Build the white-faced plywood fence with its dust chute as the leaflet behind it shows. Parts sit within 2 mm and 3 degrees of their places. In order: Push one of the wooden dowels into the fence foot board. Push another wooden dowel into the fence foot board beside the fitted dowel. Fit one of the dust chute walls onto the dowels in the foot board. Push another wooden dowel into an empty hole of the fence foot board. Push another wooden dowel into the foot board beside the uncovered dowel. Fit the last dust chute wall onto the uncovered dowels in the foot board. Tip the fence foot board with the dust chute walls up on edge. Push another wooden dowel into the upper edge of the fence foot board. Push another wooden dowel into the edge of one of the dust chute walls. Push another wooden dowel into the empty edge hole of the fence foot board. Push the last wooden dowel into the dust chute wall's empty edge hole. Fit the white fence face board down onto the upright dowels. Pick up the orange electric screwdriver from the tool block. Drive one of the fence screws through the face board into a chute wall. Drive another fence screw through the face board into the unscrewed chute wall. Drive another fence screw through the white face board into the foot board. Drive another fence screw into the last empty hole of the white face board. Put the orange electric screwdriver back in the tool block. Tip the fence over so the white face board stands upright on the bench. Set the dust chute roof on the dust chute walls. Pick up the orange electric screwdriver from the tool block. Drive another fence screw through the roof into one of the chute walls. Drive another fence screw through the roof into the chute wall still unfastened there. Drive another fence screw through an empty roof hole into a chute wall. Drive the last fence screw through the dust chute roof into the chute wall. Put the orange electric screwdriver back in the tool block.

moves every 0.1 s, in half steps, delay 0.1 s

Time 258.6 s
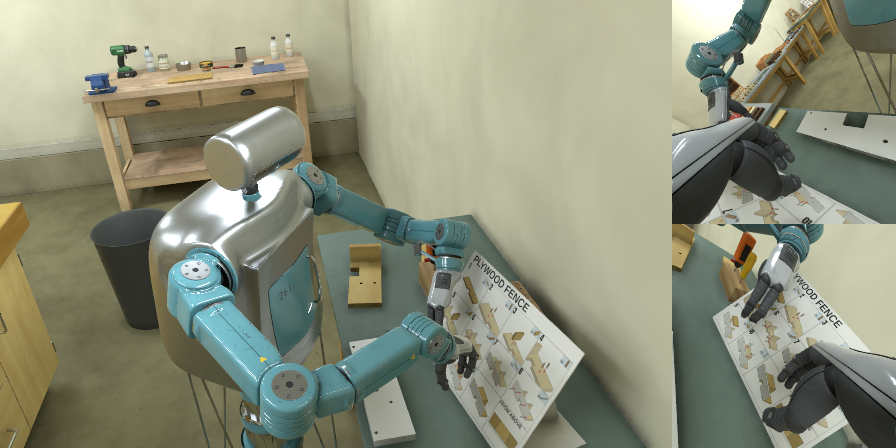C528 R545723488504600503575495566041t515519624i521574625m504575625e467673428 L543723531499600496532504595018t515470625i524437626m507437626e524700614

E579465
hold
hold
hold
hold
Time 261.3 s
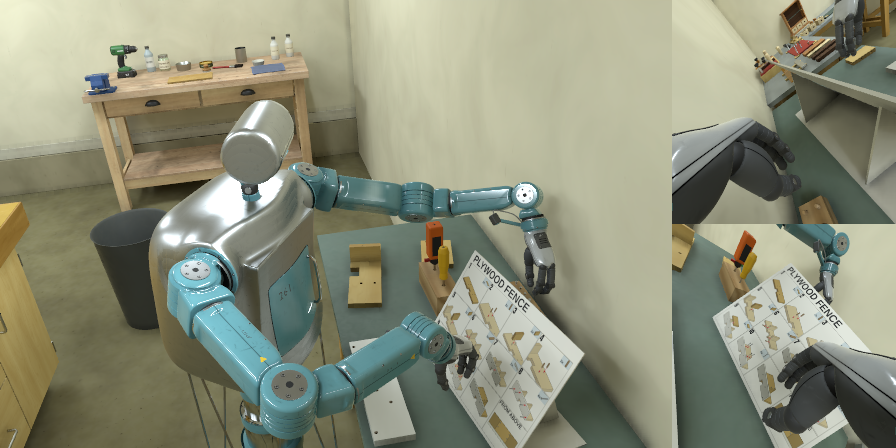C528 R545723488504600503575495566041t515519624i521574625m504575625e467673428 L606717554493600500469497595018t515470625i524437626m507437626e539676601

L522606524499472494500
L513586517501476492500
L504562506503482492500
L502540502501488492500
L500524500501492494500
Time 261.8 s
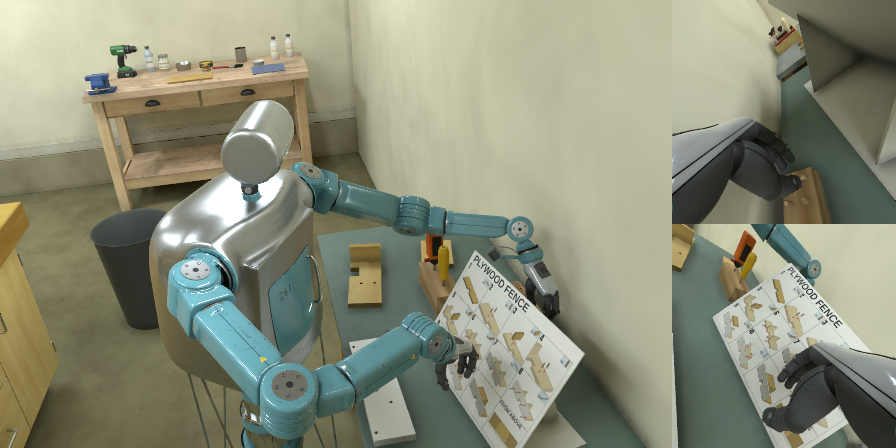C528 R545723488504600503575495566041t515519624i521574625m504575625e467673428 L611741559497600499449499586018t515470625i524437626m507437626e535686602

L500510500
L500504500
hold
hold
hold
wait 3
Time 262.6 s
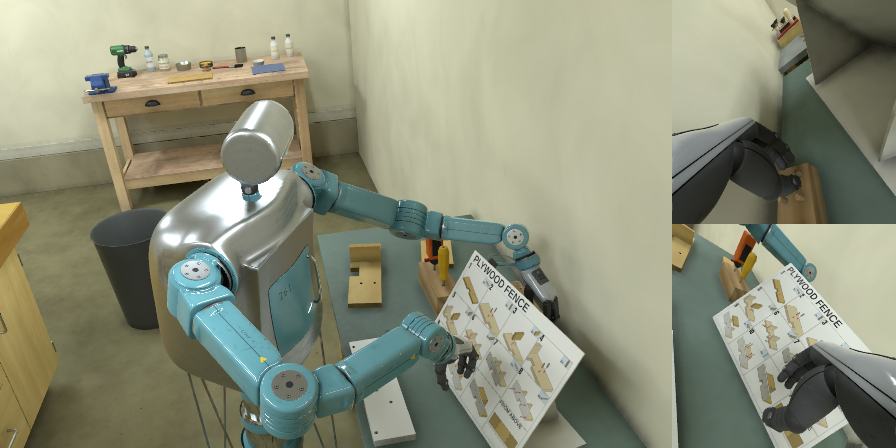C528 R545723488504600503575495566041t515519624i521574625m504575625e467673428 L611744559500600500446500584018t515470625i524437626m507437626e534689603

L500498502500498500500
hold
hold
hold
L500514498
L500524498
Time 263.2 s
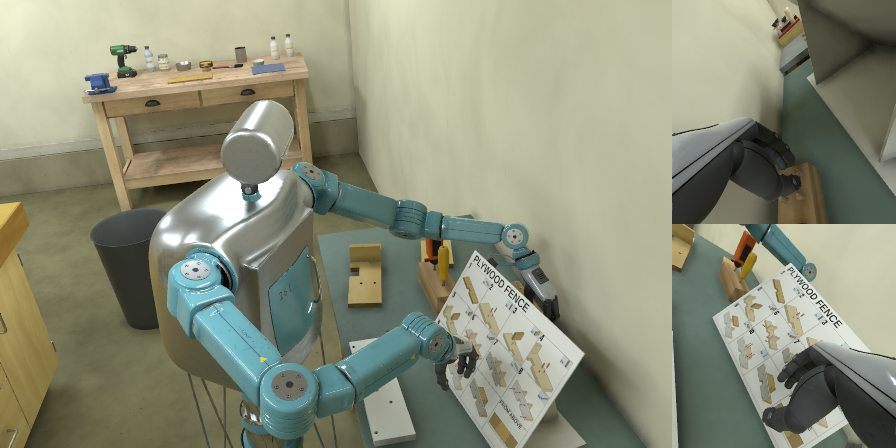C528 R545723488504600503575495566041t515519624i521574625m504575625e467673428 L611744559500600500445500584018t515470625i524437626m507437626e533689603

L500528498
L500524502500502500500
L500514500
hold
hold
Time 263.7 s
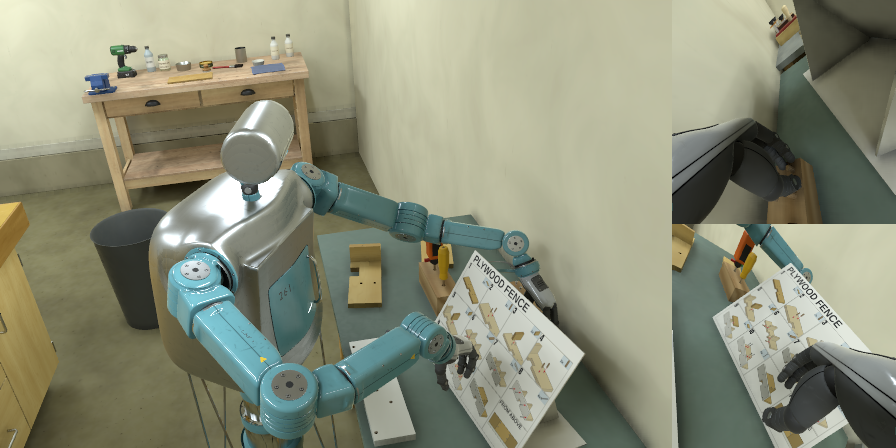C528 R544723488504600503575495566041t515519624i521574625m504575625e467673428 L611749559500600500446500584019t515470625i524437626m507437626e534689600

hold
Lt500494500i500506500m500506500
hold
Lt500493500i500506500m500506500
Lt500493500i500506500m500506500
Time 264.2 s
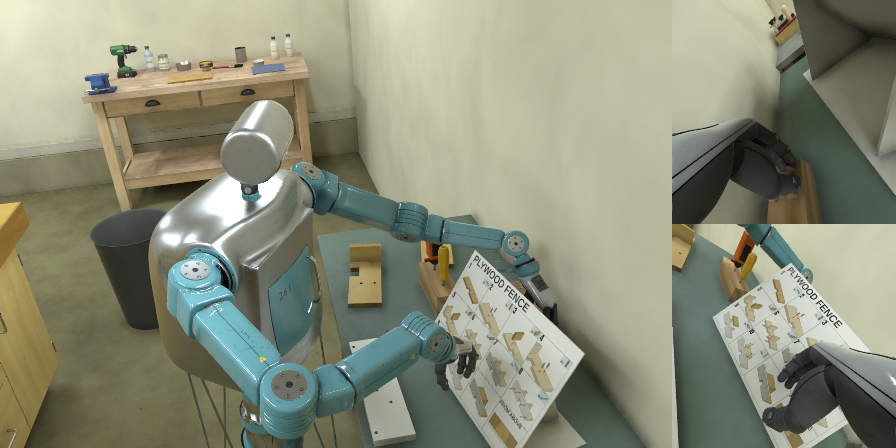C528 R544723488504600503575495566041t515519624i521574625m504575625e467673428 L611749559500600500446500584012t515468625i524441626m507441626e534689600

Lt500493500i500506500m500506500
Lt500492499i500506499m500506499
Lt500494498m500503499
Lt500494498
Li499502499
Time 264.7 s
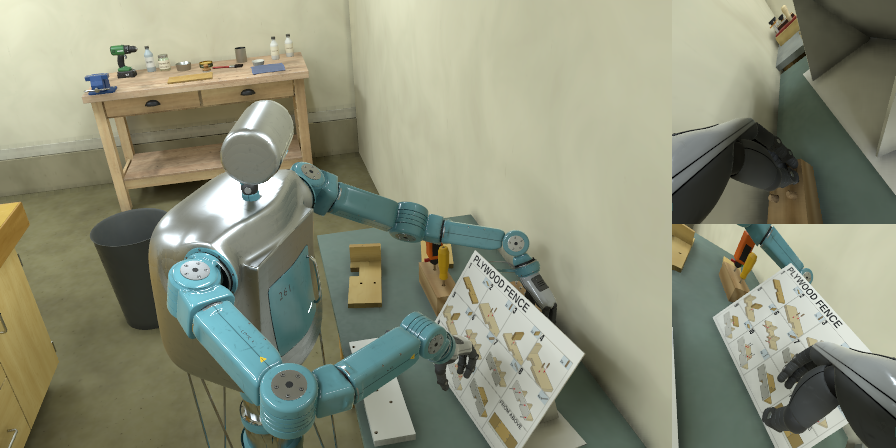C528 R544723488504600503575495566041t515519624i521574625m504575625e467673428 L611749559500600500446500584000t515462625i524448626m507448626e534689600

hold
hold
hold
hold
hold
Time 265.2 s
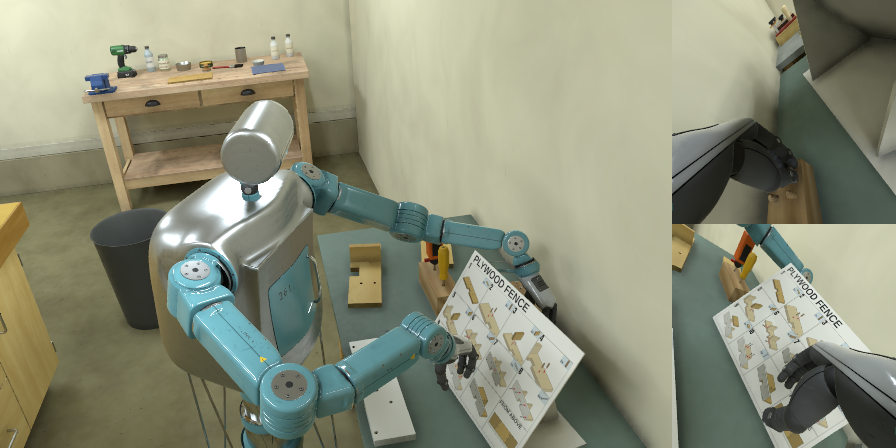C528 R544723488504600503575495566041t515519624i521574625m504575625e467673428 L611749559500600500446500584000t515461625i524447625m507448625e534689600

hold
hold
hold
hold
hold
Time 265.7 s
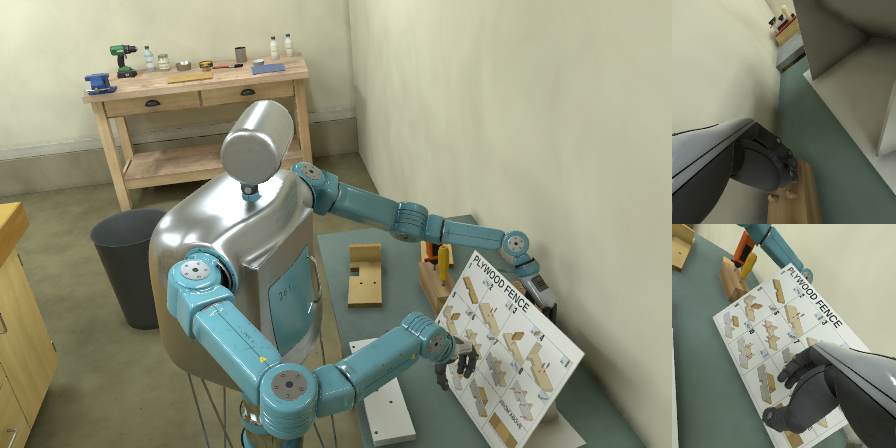C528 R544723488504600503575495566041t515519624i521574625m504575625e467673428 L611749559500600500446500584000t515461625i524447625m507448625e534689600

hold
hold
L500492502
L500480502
L500470500
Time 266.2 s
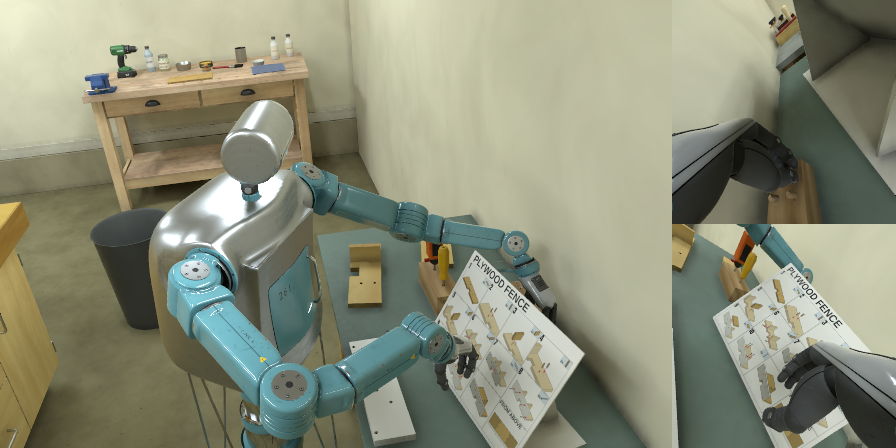C528 R545723488504600503575495566041t515519624i521574625m504575625e467673428 L611748559500600500446500584000t515461625i524447625m507448625e534689600

L498464500
L499454506498500502500
L493442515498502502500e503484536
L485428533496506504500
L476420552495508508500
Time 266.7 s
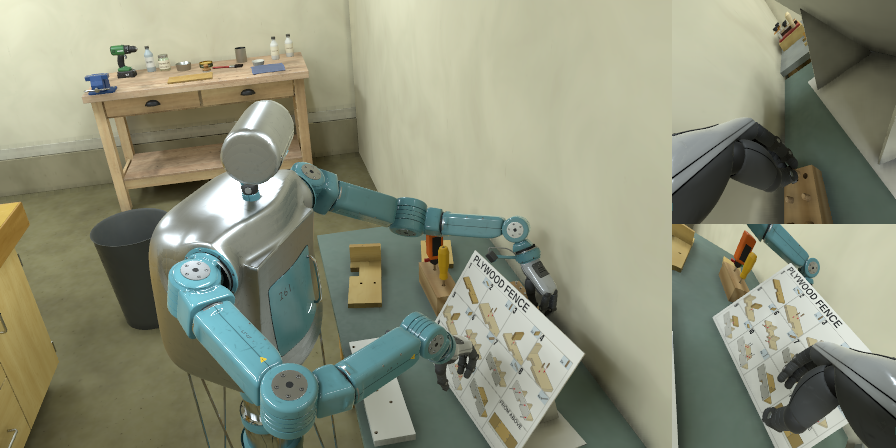C528 R545723488504600503575495566041t515519624i521574625m504575625e467673428 L611737560499600499447500585000t515461625i524447625m507448625e534687606

L471418561493510511500
L465418563493512509500
L457422562491512509500
L451424562491512509500
L443430561493512511500
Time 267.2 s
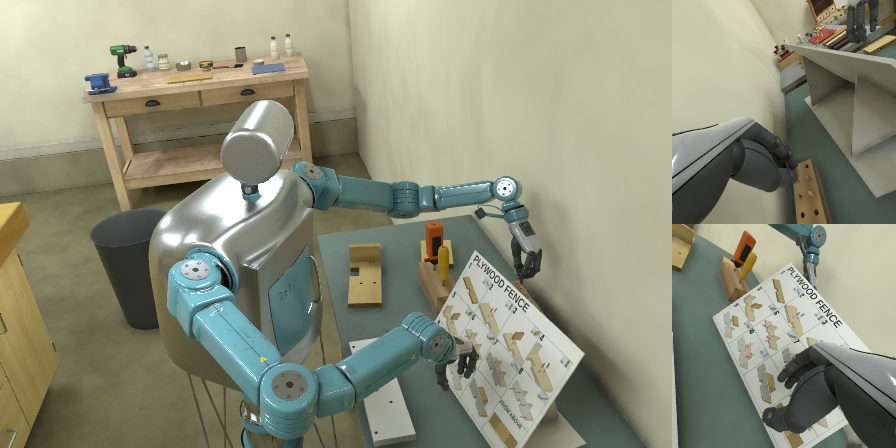C528 R545723488504600503575495566041t515519624i521574625m504575625e467673428 L602716575492599494455502589000t515461625i524447625m507448625e532682623

L437436558493514511500
L426444554491514509500
L418454551491514507500
L410466550492514505500e439486582
L407476544492512503500
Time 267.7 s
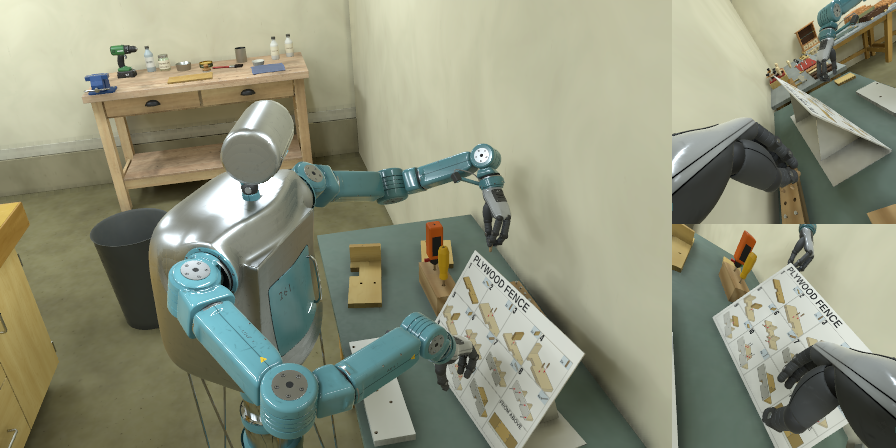C528 R545723488504600503575495566041t515519624i521574625m504575625e467673428 L584700590485598488465506594000t515461625i524447625m507448625e523679640

L421490533494510501500
L438500523496508500500e443466557
L447506519498506500500e448460549
L447506515498506498500e451476538
L445512515498506496500e452514524
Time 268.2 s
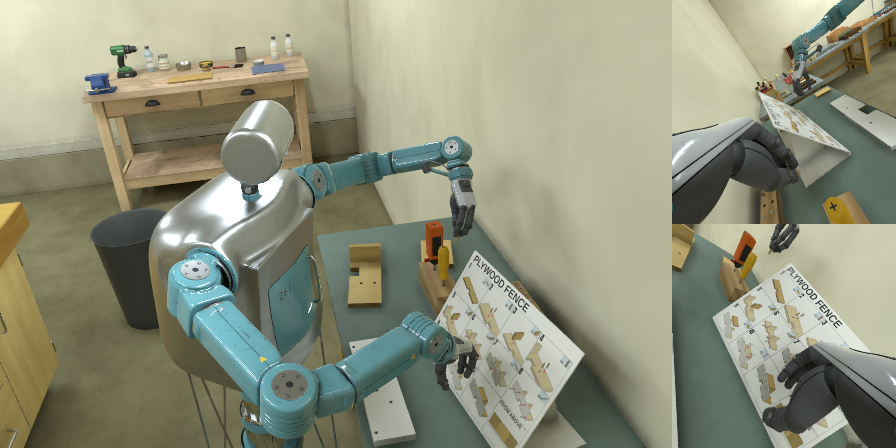C528 R545723488504600503575495566041t515519624i521574625m504575625e467673428 L565697598484598486473510596000t515461625i524447625m507448625e507671658

L445520517499504494500
L446524521501502492500
L442532523503502488500
L430548528505500484500
L423562533509498483500
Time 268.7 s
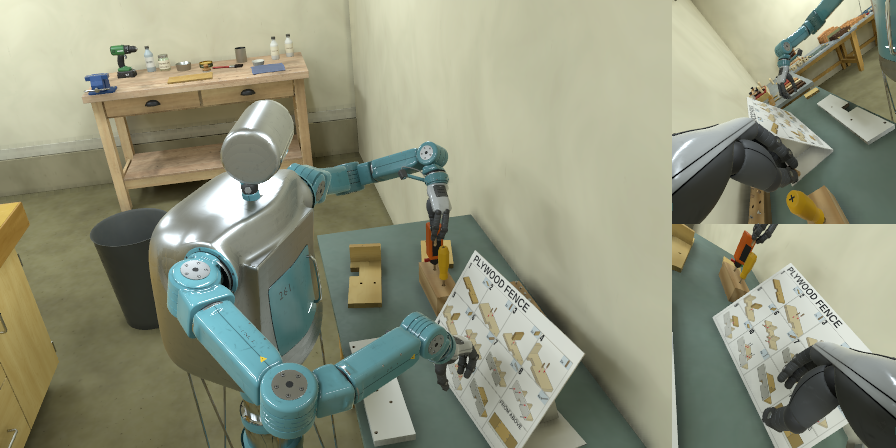C528 R545723488504600503575495566041t515519624i521574625m504575625e467673429 L550703603491599486477512597000t515461625i524447625m507448626e492684661

L423570535511496485500
L425572535511494489500
L429574536509494493500
L431572540508496497500
L432570546506496499500
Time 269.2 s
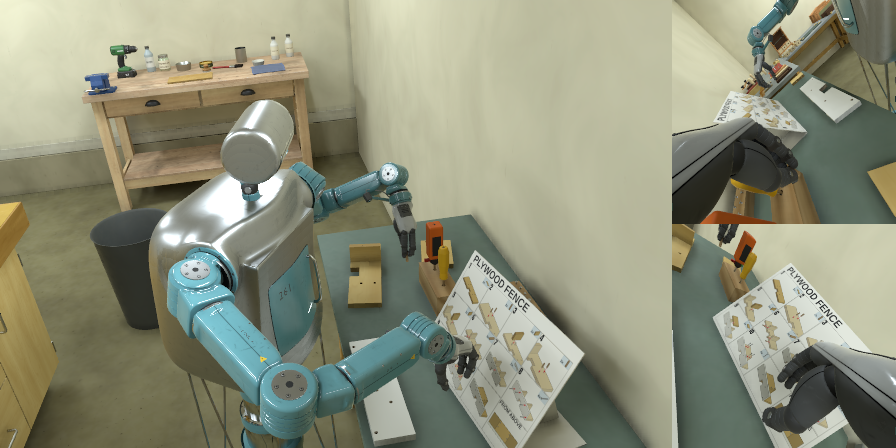C528 R545723488504600503575495566041t515519624i521574625m504575625e467673429 L531721613504600494474507596000t515461625i524447625m507448626e463702655

L434568552506496503500
L439566559506496505500
L445560563504496506500
L455554560504498506500
L468546545503498506500
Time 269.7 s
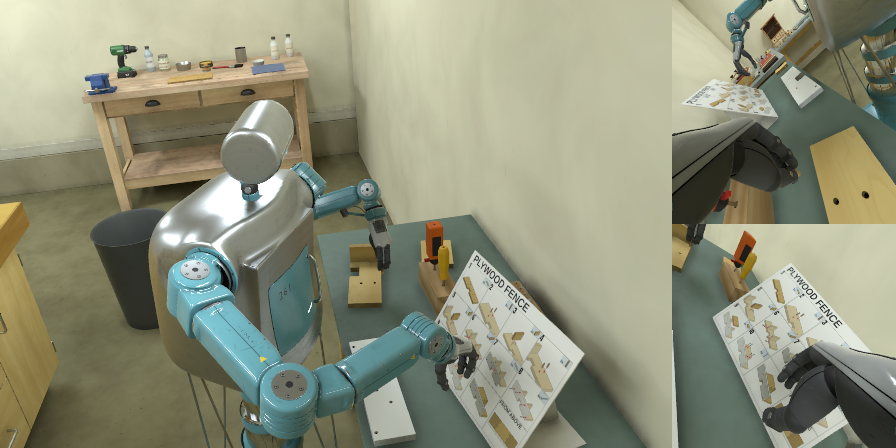C528 R545723488504600503575495566041t515519624i521574625m504575625e467673429 L514739627502600498470502595000t515461625i524447625m507448626e440703647

L484540523
L495532508
L500520502
L500512500502500500500
hold
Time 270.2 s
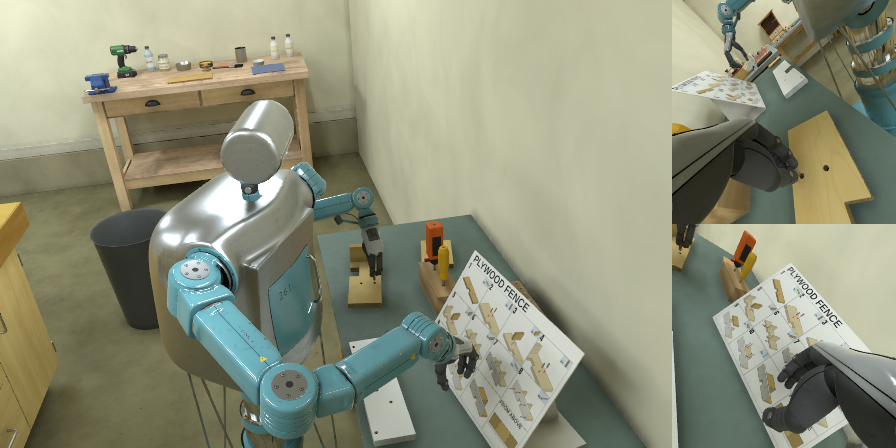C528 R545723488504600503575495566041t515519624i521574625m504575625e467673429 L509748634500600499470501595000t515461625i524447625m507448626e436703645

hold
hold
hold
hold
L500504500496500496500
L500508502494500495500
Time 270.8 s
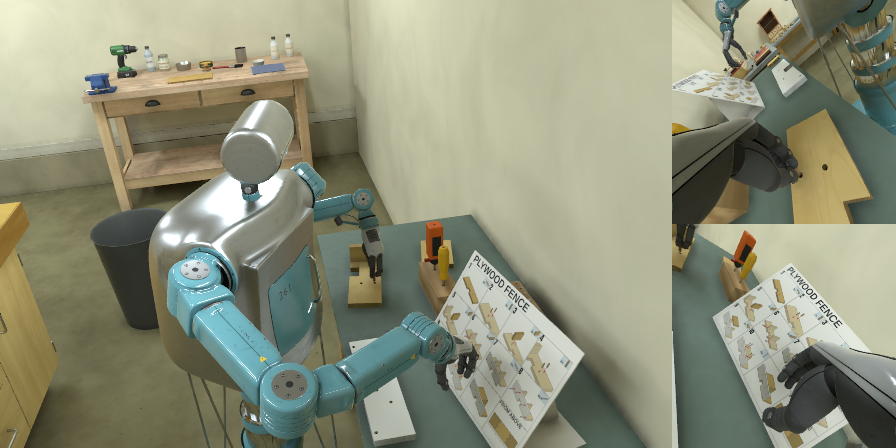C528 R545723488504600503575495566041t515519624i521574625m504575625e467673429 L509749633500600500470500595000t515461625i524447625m507448626e436703645

L500510502
L502510500
L502508500
L500506500
hold
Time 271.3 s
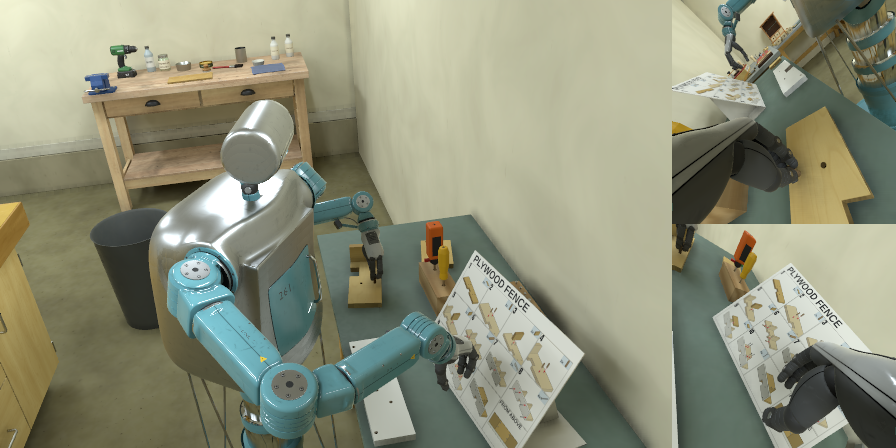C528 R545723488504600503575495566041t515519624i521574625m504575625e467673429 L509751633502600497470503595000t515461625i524447625m507448625e436704644

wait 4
Lt501497499i499501500m500500499
Lt500502499i500496500m500496500
Lt500507500i500492500m500491500
Lt500509500i501491500m500490501
Li500492500m500491500
Li500496500m500496500
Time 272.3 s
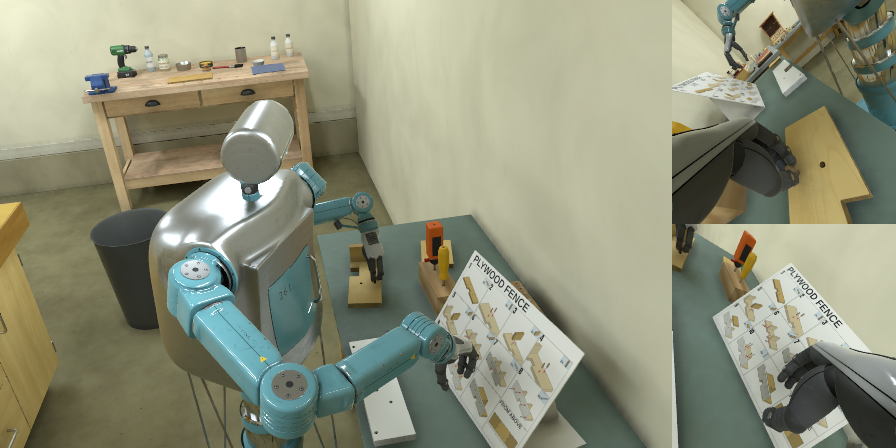C528 R545723488504600503575495566041t515519624i521574625m504575625e467673429 L509752634502600497470503595011t515466624i524441625m507440625e436704644

hold
hold
L500494500
L502488498
L502482496
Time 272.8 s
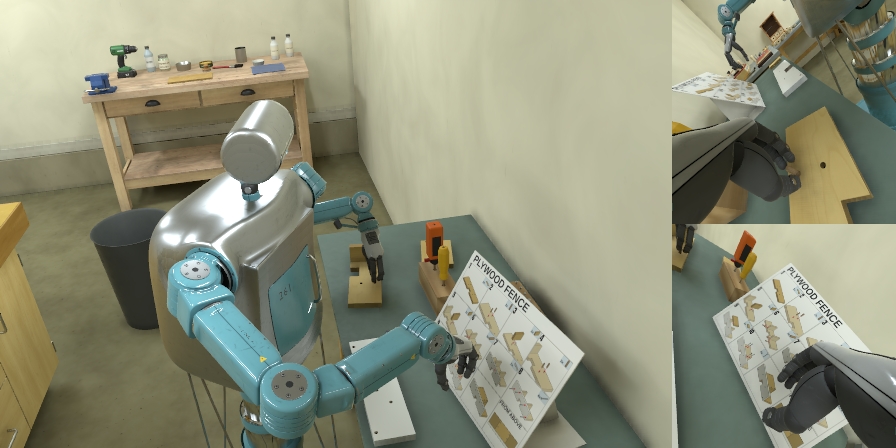C528 R545723488504600503575495566041t515519624i521574625m504575625e467673429 L509751633502600497470503595018t515470624i524437625m507436625e436704644

L500480496
L501482494
L505488486
L506494481
L504500482
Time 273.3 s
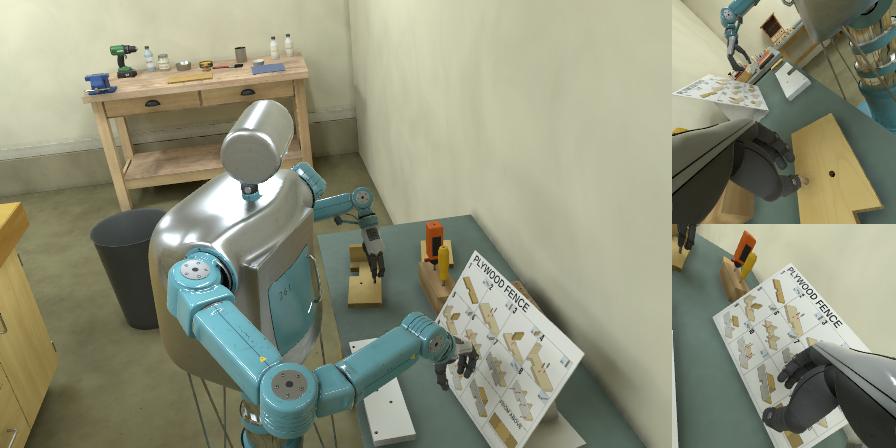C528 R545723488504600503575495566041t515519624i521574625m504575625e467673429 L510747631502600497470503595018t515470624i524437625m507436625e436703645

L503508486
L501516494
L502520500
L500520500
L500524500
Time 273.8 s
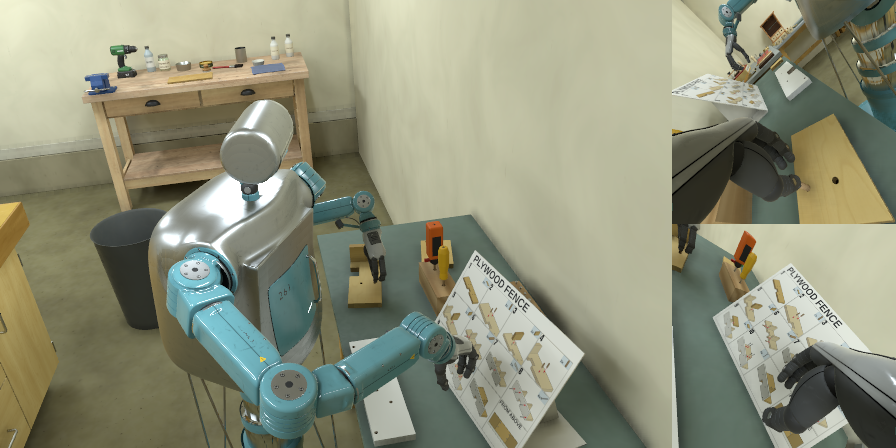C528 R544723488504600503575495566041t515519624i521574625m504575625e467673429 L511749629502600498469503595018t515469624i524437625m507436625e436704644

L500528502
L500530502
L500534502
L500538502t500502501
L502502502500500500500t500503501i500499500
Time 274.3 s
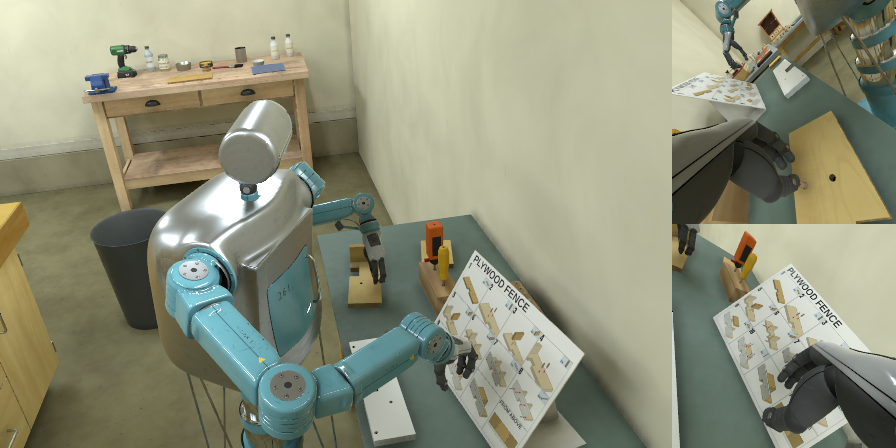C528 R544723488504600503575495566041t515519624i521574625m504575625e467673429 L510750629503600499470502595017t515468623i524437625m507436625e436705644

L504502502t500504502
L504504502
Lt500501500
hold
Lt501500500i500501500
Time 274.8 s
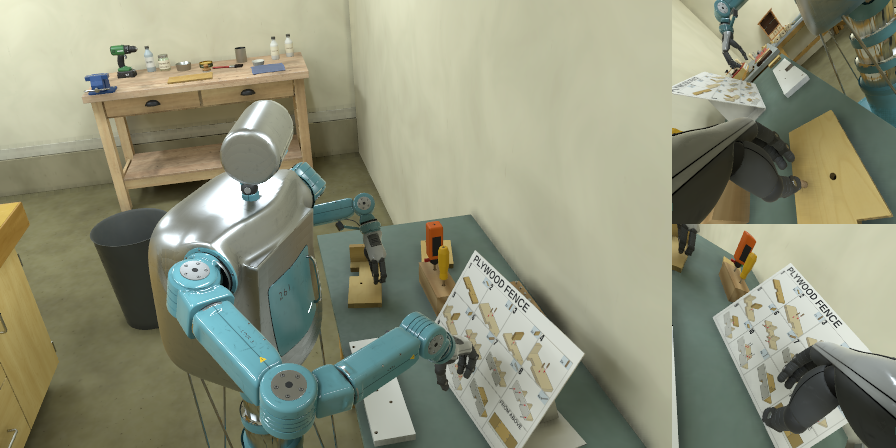C528 R544723488504600503575495566041t515519624i521574625m504575625e467673428 L511750629503600499470502595020t514471624i524436625m507436625e436705644

L500482498t501499500
L499460494
L510456475500496500500
L522466450498492498500
L532478425498488496500
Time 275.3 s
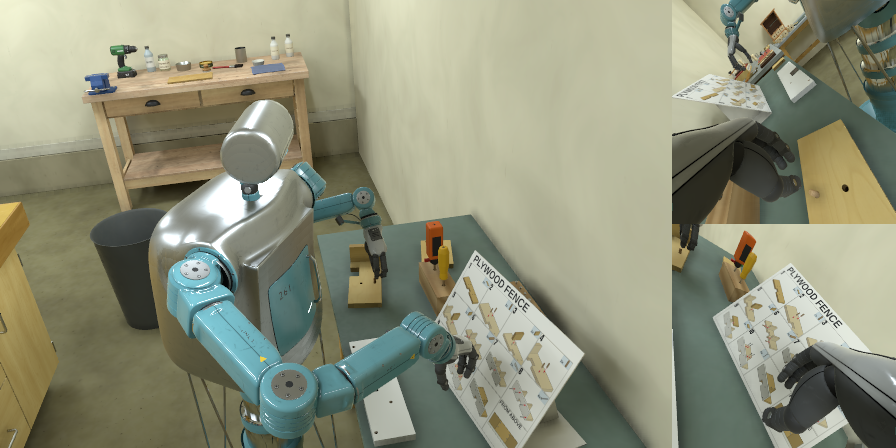C528 R545723488504600503575495566041t515519624i521574625m504575625e467673429 L512743626503600499468502595019t515470624i524437625m507436625e437704645

L536484409497484494500
L536482403497480494500
L536476401496480494500e531540467
L542468406496478494500e547542468
L553462415498478496500e570542472
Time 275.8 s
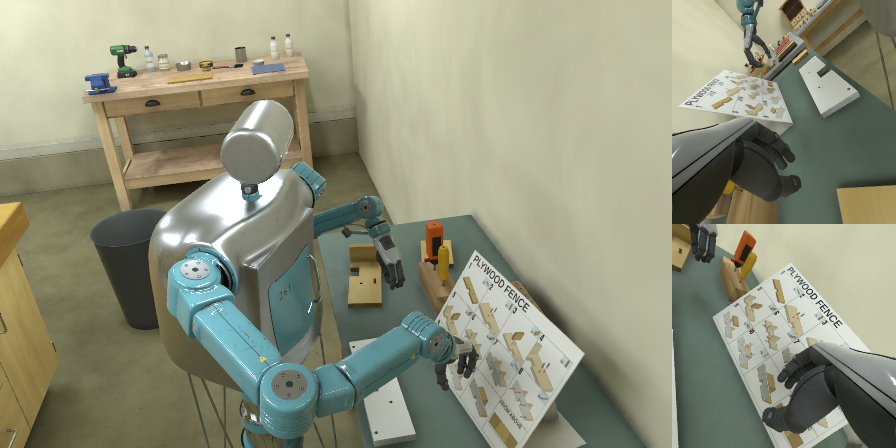C528 R545723488504600503575495566041t515519624i521574625m504575625e467673429 L522738601507600498453505588019t515470624i524437625m507436625e443711639

L568464432498480498500
L584470451498482500500
L597484466498488500500
L604496475498494502500e611506482
L604506477e604500477
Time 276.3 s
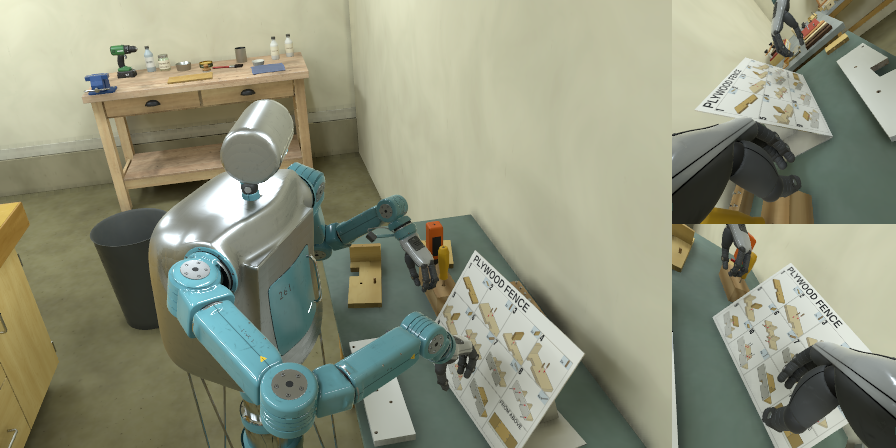C528 R545723488504600503575495566041t515519624i521574625m504575625e467673429 L543731587508600498440506580019t515470624i524437625m507436625e468719635

L604514477500500502500e598494474
L604518477500502502500e592490470
L604520475500502502500e589484464
L604524471500504504500e585482459
L602526469500504504500e584476453
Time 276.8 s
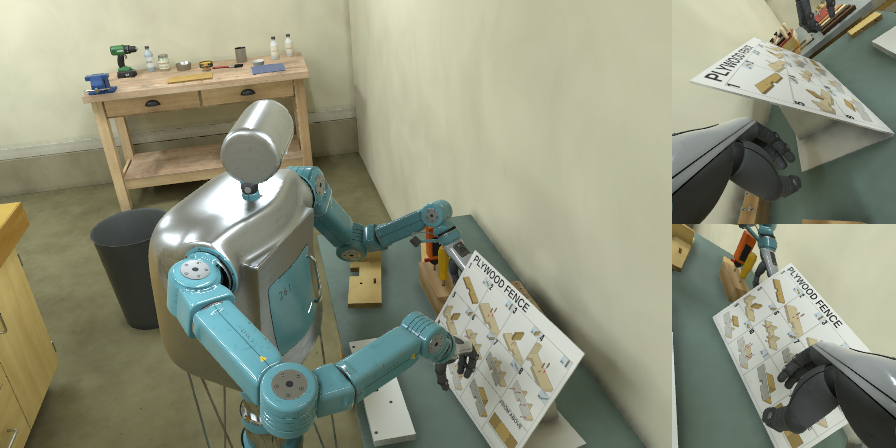C528 R545723488504600503575495566041t515519624i521574625m504575625e467673429 L571734580504600499441504580019t515470624i524437625m507436625e494717627

L602526467500504502500e580472449
L602526467500504502500e579466443
L599526465500506502500
L599526461500506502500
L581522467500504500500
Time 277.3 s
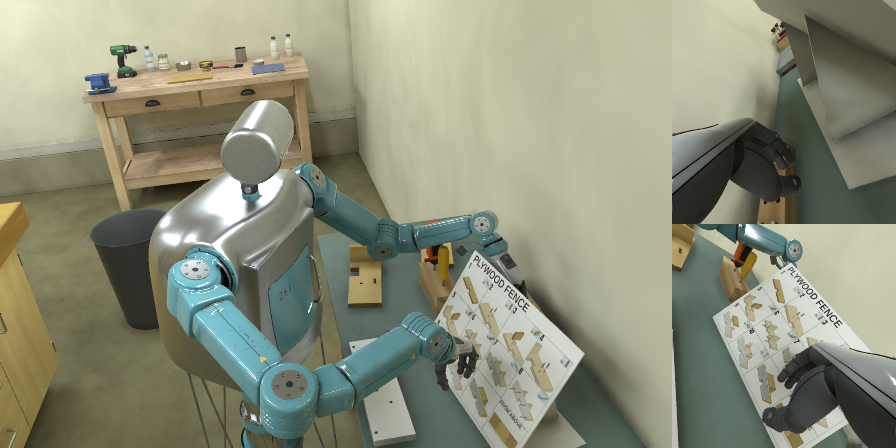C528 R545723488504600503575495566041t515519624i521574625m504575625e467673429 L598741572501600499444501583019t515470624i524437625m507436625e517708613

L560516475500504500500
L539512485
L525508488
L513506493
hold
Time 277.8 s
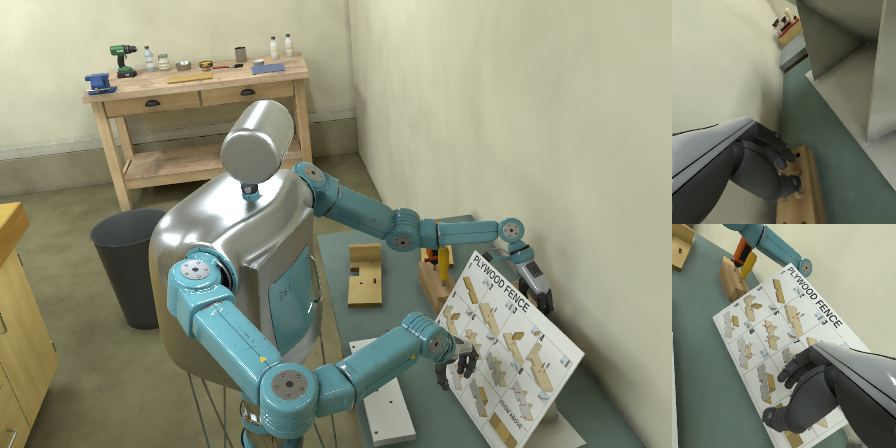C528 R545723488504600503575495566041t515519624i521574625m504575625e467673429 L610744567500600500446500584019t515470624i524437625m507436625e530695601

hold
hold
hold
L498512498
L498524498
L498528498
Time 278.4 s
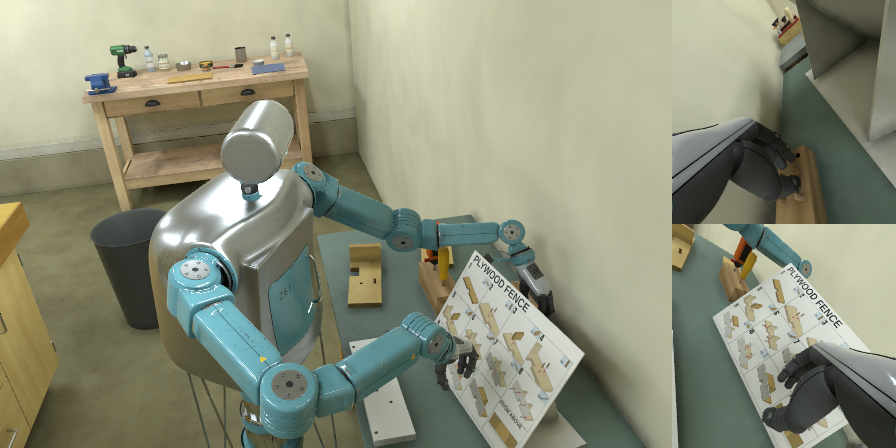C528 R545723488504600503575495566041t515519624i521574625m504575625e467673429 L610746566500600500446500584019t515470624i524437625m507436625e530695600

L500522500
L500514500
hold
hold
Lt500498500i500503500m500503500
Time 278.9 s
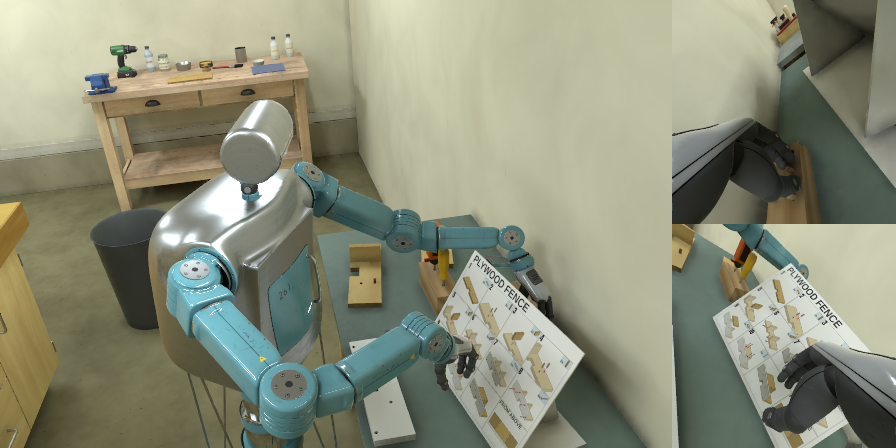C528 R544723488504600503575495566041t515519624i521574625m504575625e467673429 L610749566500600499446501584019t515470624i524437625m507436625e530695599

Lt500495500i500505500m500505500
Li500505500m500505500
Lt500495500i500506500m500505500
Lt500494500i500506500m500505500
Lt500494500i500506500m500505500
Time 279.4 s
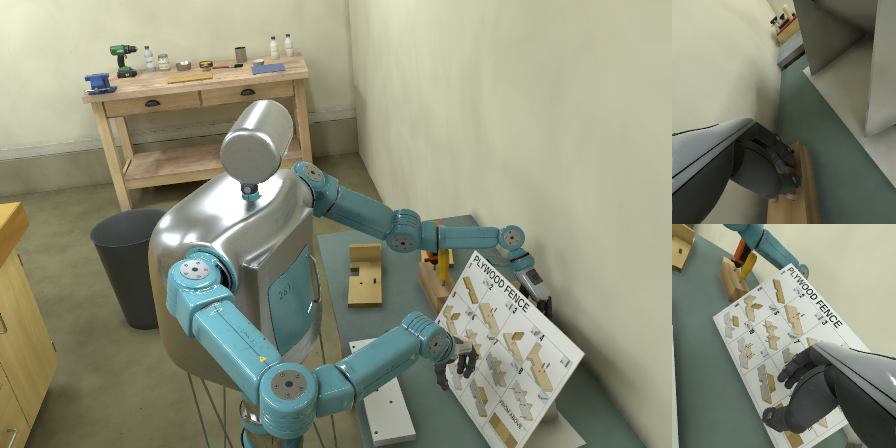C528 R544723488504600503575495566041t515519624i521574625m504575625e467673429 L610749566500600500446500584010t516468625i524443626m507442625e530695599

Lt500493500i499506500m500505500
Lt500492499m500505500
Lt500494499i499502499m500501500
Lt500493498i499503499m500502499
hold
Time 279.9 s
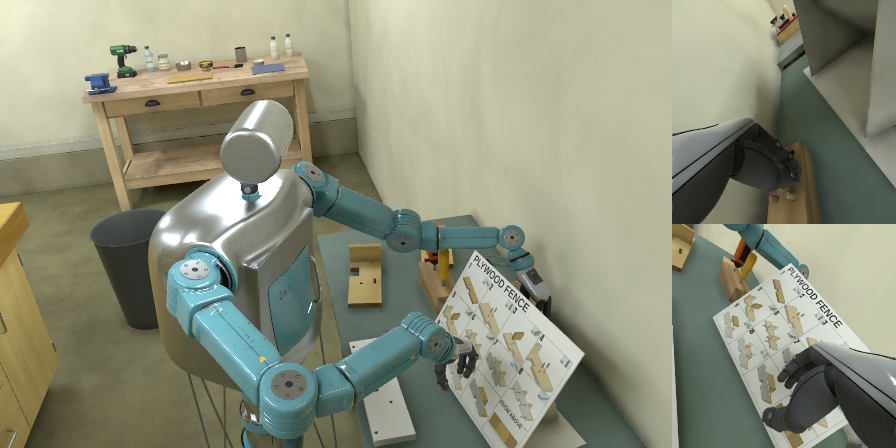C528 R544723488504600503575495566041t515519624i521574625m504575625e467673429 L610749566500600500446500584000t515463626i523449626m507447626e530695599

hold
hold
E511504
E536515
E567529
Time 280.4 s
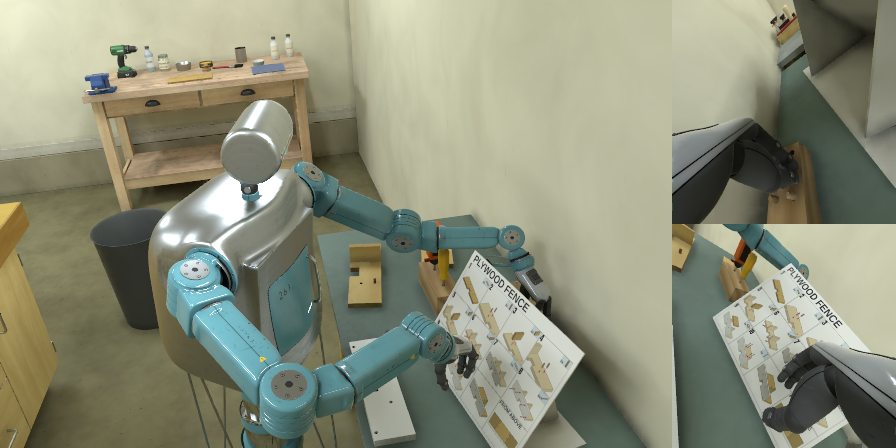C528 R544723488504600503575495566041t515519624i521574625m504575625e467673429 L610749566500600500446500584000t515463625i523450625m507447626e530695599

E593540
E602544
E590539
E561526
hold
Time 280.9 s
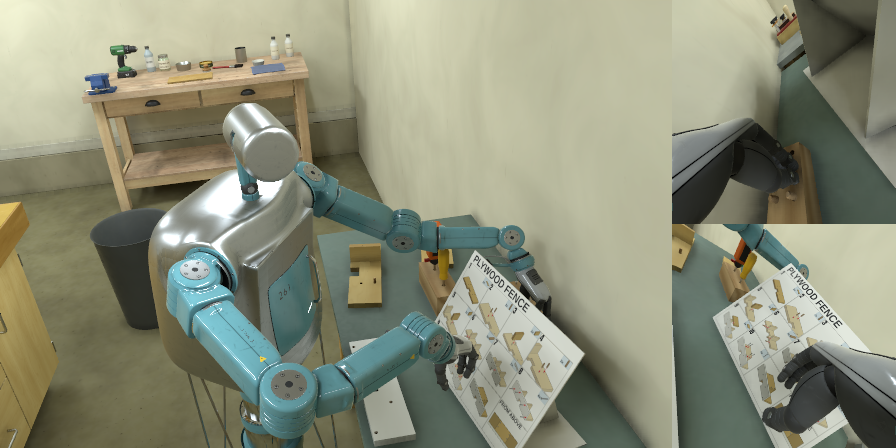C528 R544723488504600503575495566041t515519624i521574625m504575625e467673429 L610749566500600500446500584000t515463625i523450626m507447626e530695599

hold
hold
hold
hold
hold
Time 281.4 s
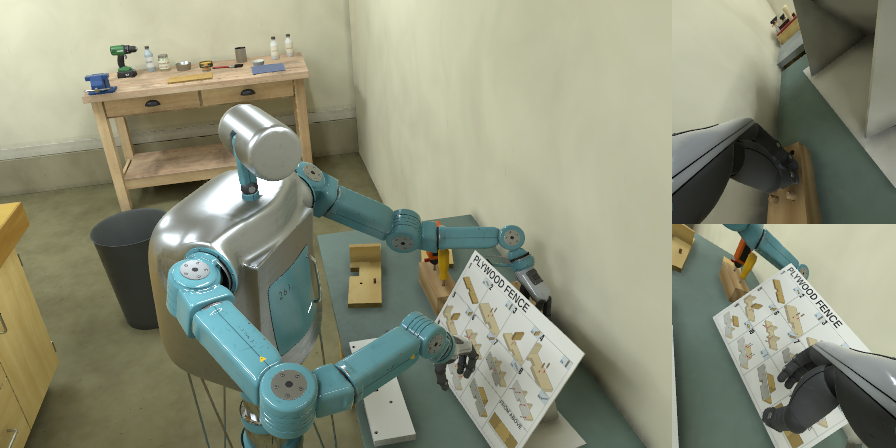C528 R544723488504600503575495566041t515519624i521574625m504575625e467673429 L610749566500600500446500584000t515463625i523450626m507447626e530695599

L499496502
L499484502
L500470500
L499464502
L497452505
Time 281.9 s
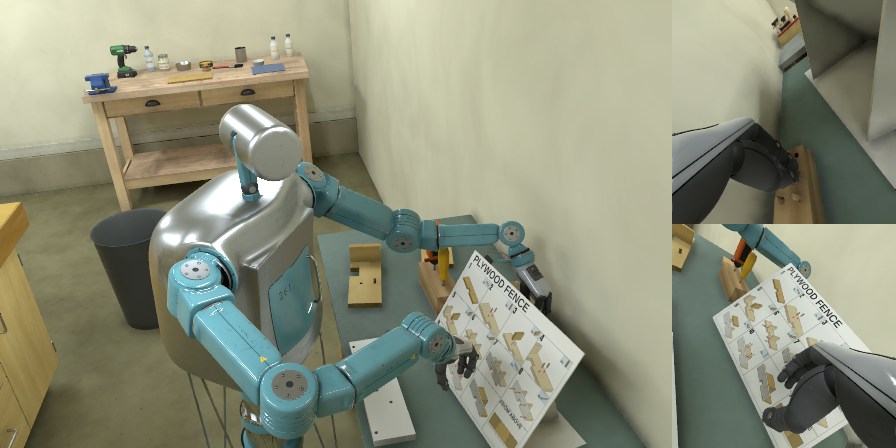C528 R545723488504600503575495566041t515519624i521574625m504575625e467673429 L610745566500600500446500584000t515463625i523450626m507447626e530695600

L493440512
L481428531
L469420549498502499500
L460418558496502498500
L452422556
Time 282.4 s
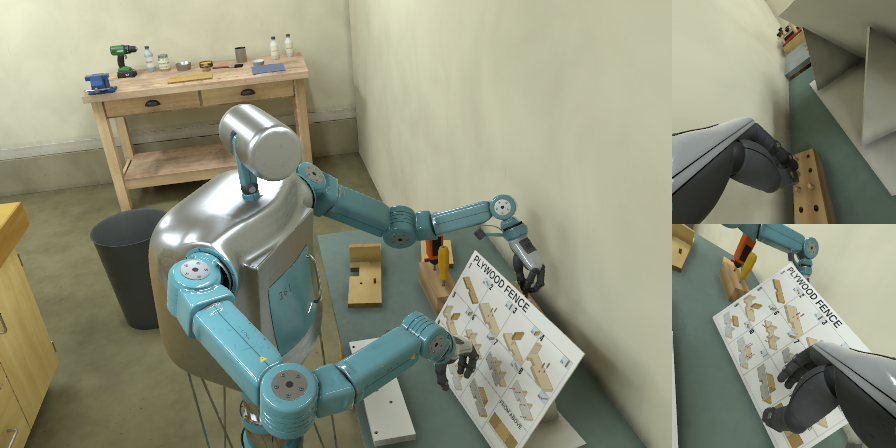C528 R545723488504600503575495566041t515519624i521574625m504575625e467673429 L605727574501600499446502584000t515463625i523450626m507447626e528697608

L440428554496502500500
L428436550495502502500
L414450543496502503500
L405466534495504504500
L398482523496504507500e444522554
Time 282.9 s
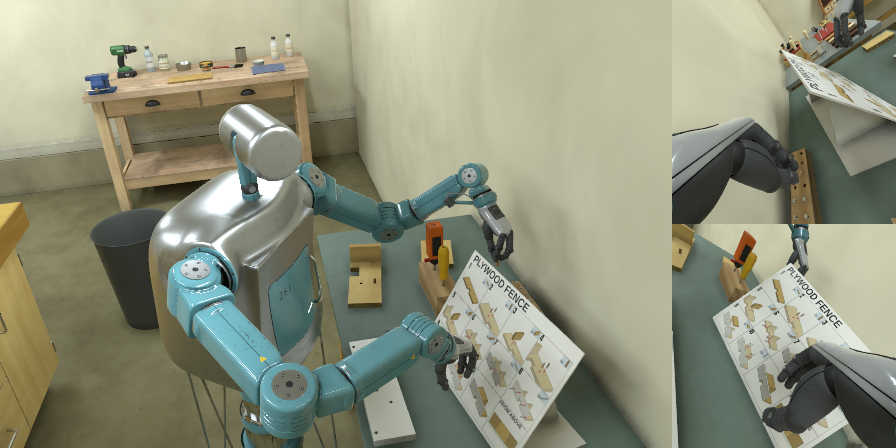C528 R545723488504600503575495566041t515519624i521574625m504575625e467673429 L587710587502600496447505585000t515463625i523450626m507447626e520700623

L393492514496504507500e436514566
L391502506496506507500e431512563
L392510500498506508500e430516547
L392516495497506510500e427512545
L393520493497506510500e425514535
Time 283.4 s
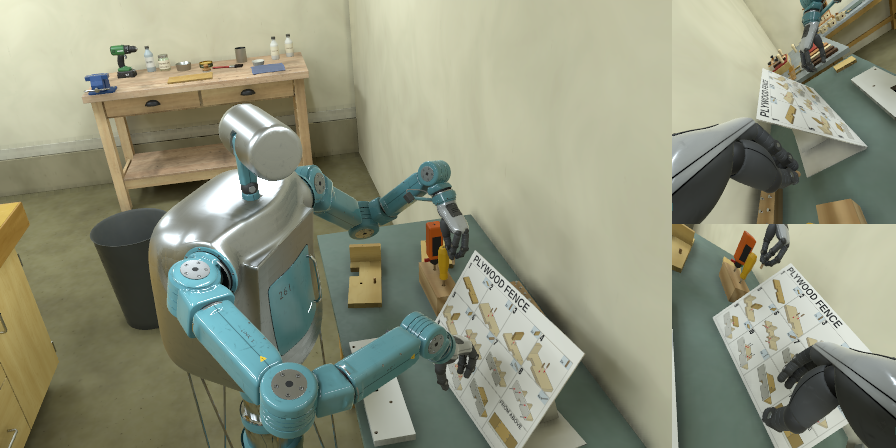C528 R545723488504600503575495566041t515519624i521574625m504575625e467673429 L559710589497600494451504587000t515463625i523450626m507447626e503705638

L394524496498508508500
L396530500500510509500
L401540511501510507500e404510524
L408548529500512504500e389504526
L419552550502512501500e383504511
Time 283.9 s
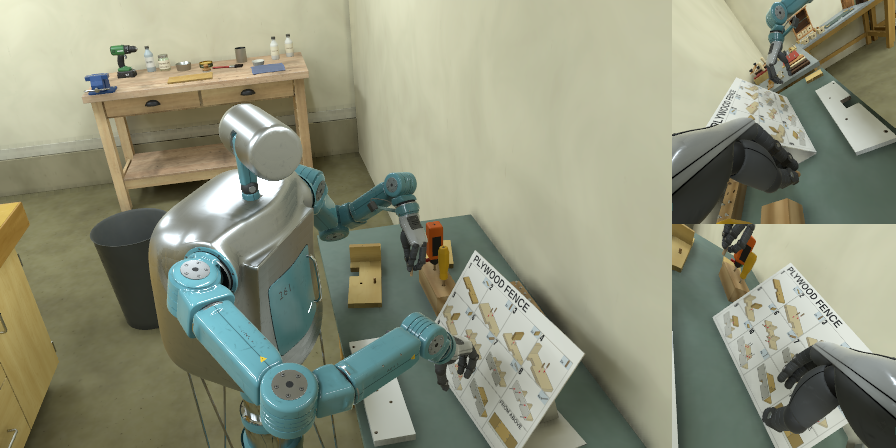C528 R545723488504600503575495566041t515519624i521574625m504575625e467673429 L531718590490599494458502591000t515463625i523450626m507447626e480710645

L433552564504510497500e385504496
L442552576505508496500e388496489
L444550581505506496500e396490486
L446546585505506496500e406484485
L446544585505506494500
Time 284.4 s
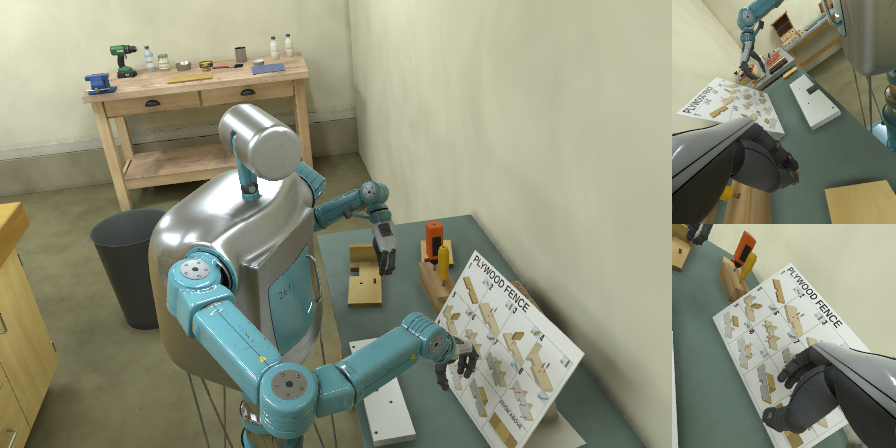C528 R545723488504600503575495566041t515519624i521574625m504575625e467673429 L514731609494600497465501594000t515463625i523450626m507447626e450710644

L446544585504506493500
L446542585503506495500
L453538577505504496500
L459536564505504496500
L475536539
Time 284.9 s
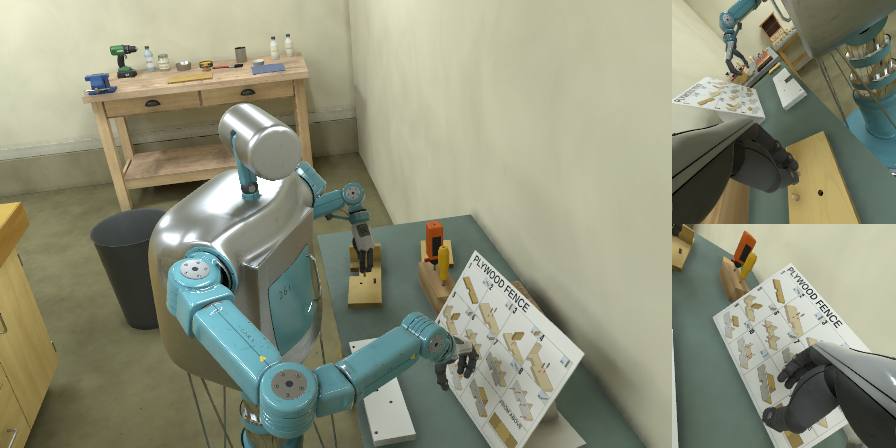C528 R545723488504600503575495566041t515519624i521574625m504575625e467673429 L501742631499600499469500595000t515463625i523450626m507447626e431704640

L490532515
L498524504
L500516500
L500508500
hold
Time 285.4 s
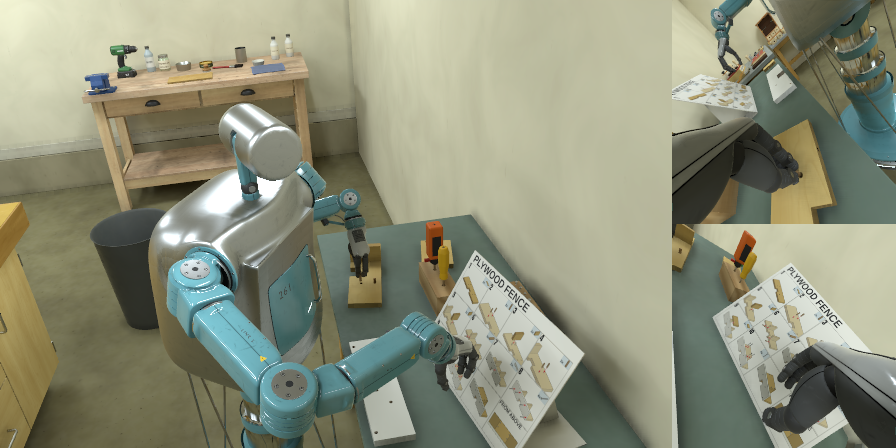C528 R545723488504600503575495566041t515519624i521574625m504575625e467673429 L498749634500600500470500595000t515463625i523450626m507447626e428704638

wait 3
L501504498
L501508498
L500510500
L500508500
L500506500t502494498i501500499
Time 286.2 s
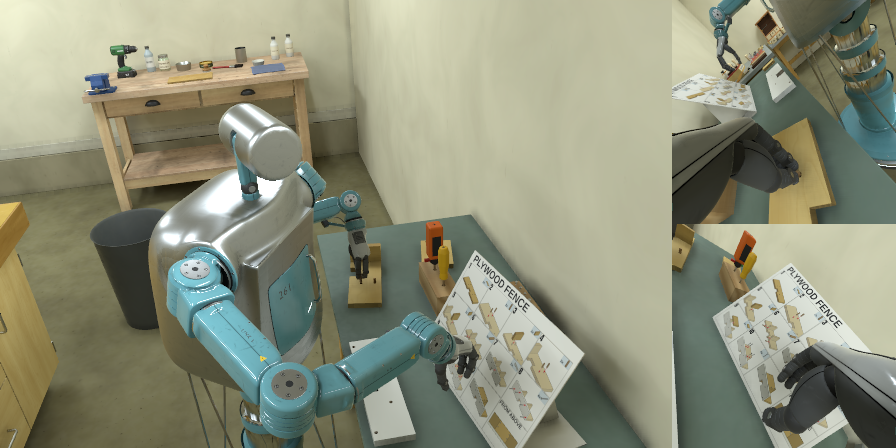C528 R545723488504600503575495566041t515519624i521574625m504575625e467673429 L499750634500600500470500595000t515463625i523450626m507447626e428704638

L500504500
hold
hold
hold
hold
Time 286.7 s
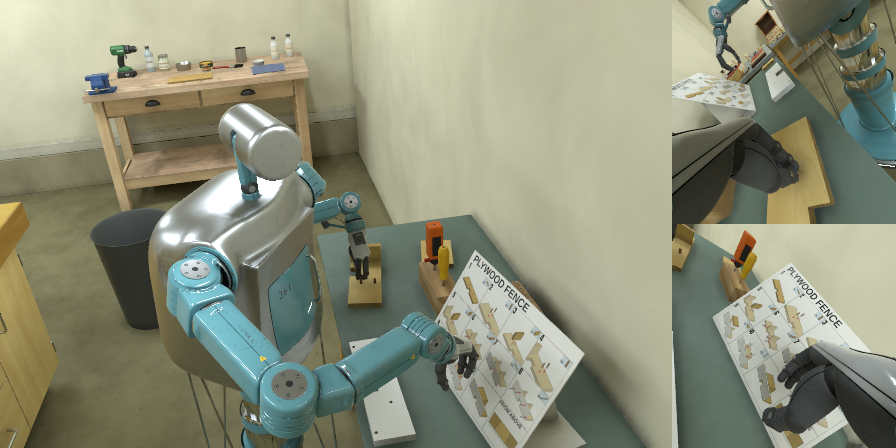C528 R545723488504600503575495566041t515519624i521574625m504575625e467673429 L499751634500600500470500595000t516462625i524452625m507447626e428704638

hold
Lt500498499m500502499
Lt500501500i500499500m500501500
Lm500499500
Lt500501500i500497501m500498500
Lt500501500i501495502m500497500
